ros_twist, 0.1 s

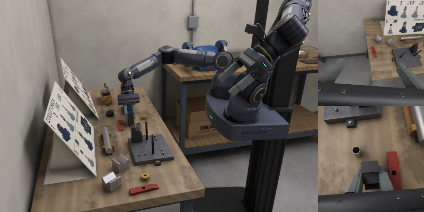R 579 -24 897, -9 53 -84, 98 17 0, 28. L 260 527 1263, 73 0 -68, 0 -100 0, 110. Base. Camera 510 1313 1542, -5 -91 -40, -100 6 0

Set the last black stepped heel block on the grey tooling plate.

right_twist: {linear: {x: 0.001, y: -0.003, z: 0.140}, angular: {x: 0.00, y: 0.00, z: 0.00}}
right_gripper: {position: 0.000}
left_twist: {linear: {x: 0.000, y: 0.000, z: 0.000}, angular: {x: 0.00, y: 0.00, z: 0.00}}
left_gripper: {position: 0.110}
cmd_vel: {linear: {x: 0.000, y: 0.000}, angular: {z: 0.00}}
